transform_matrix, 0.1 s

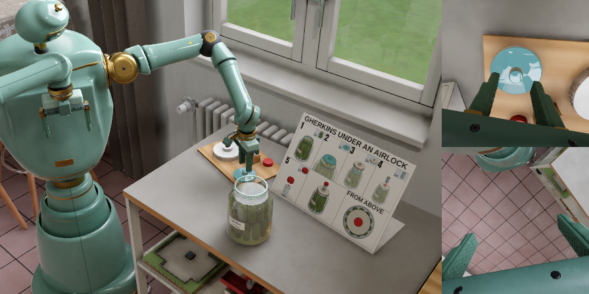R 283 34 323, 0 0 -100, 0 100 0, 110. L 304 609 65, 1 0 -100, -100 -8 -1, 44. Base. Camera 1674 23 1177, -77 28 -57, 34 94 0
right matrix: -1.000 0.000 -0.001 0.283 0.000 1.000 0.000 0.034 0.001 0.000 -1.000 0.323; gripper: 0.110
left matrix: 0.080 -0.997 0.007 0.304 -0.997 -0.080 0.005 0.609 -0.004 -0.008 -1.000 0.065; gripper: 0.044
base: 0.000 0.000 0.000

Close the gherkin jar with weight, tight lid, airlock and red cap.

left matrix: 0.079 -0.997 0.008 0.304 -0.997 -0.079 0.007 0.609 -0.007 -0.008 -1.000 0.045; gripper: 0.043
